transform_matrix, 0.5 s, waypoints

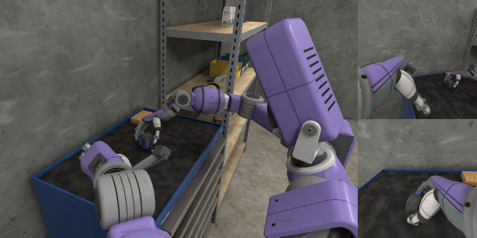R 649 -149 1000, -8 64 -76, 100 0 -10, 65, tips 16 6 125, 21 86 125, 4 87 125, -12 86 122. L 492 205 1171, 22 -70 -68, -93 5 -35, 96, tips 15 12 123, 21 -106 124, 4 -106 125, -13 -107 122. Camera 191 549 1497, 37 -82 -44, -90 -43 3
right matrix: 0.061 0.995 -0.078 0.649 0.765 0.003 0.644 -0.149 0.641 -0.099 -0.761 1.000; gripper: 0.065; thumb: 0.016 0.006 0.125; index: 0.021 0.086 0.125; middle: 0.004 0.087 0.125; ring: -0.012 0.086 0.122
left matrix: -0.278 -0.934 0.224 0.492 -0.715 0.046 -0.697 0.205 0.641 -0.354 -0.681 1.171; gripper: 0.096; thumb: 0.015 0.012 0.123; index: 0.021 -0.106 0.124; middle: 0.004 -0.106 0.125; ring: -0.013 -0.107 0.122

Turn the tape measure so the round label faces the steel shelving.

right matrix: 0.116 0.993 -0.022 0.648 0.757 -0.074 0.649 -0.152 0.643 -0.092 -0.760 1.010; gripper: 0.074; thumb: 0.016 0.000 0.125; index: 0.021 0.092 0.125; middle: 0.004 0.093 0.125; ring: -0.012 0.093 0.122
